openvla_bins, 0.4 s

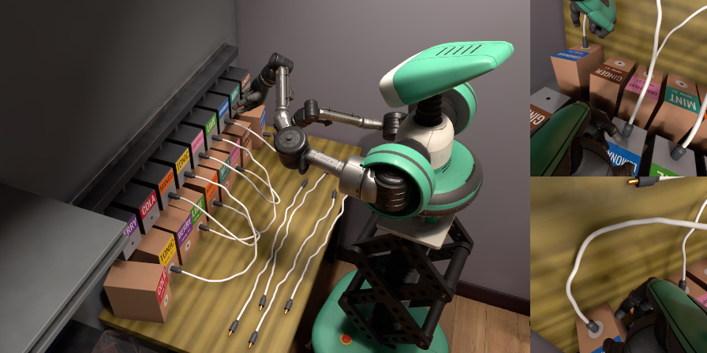R 62 -173 1871, -42 -23 88, -29 95 11, 16, tips 15 25 125, 15 69 126, 7 43 75, -10 41 66, -22 39 59. L -92 -229 1623, -86 50 7, -18 -17 -97, 16, tips 15 -25 124, 15 -69 126, 6 -44 74, -10 -40 66, -21 -39 59. Base. Camera 1264, 0 -73 -68

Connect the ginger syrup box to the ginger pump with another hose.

143 126 93 113 161 175 42 128 128 128 128 128 128 128 128 128 128 128 128 128 128 128 110 141 84 147 119 114 44 128 128 128 128 128 128 128 128 128 128 128 128 128 128 128 128 128 128
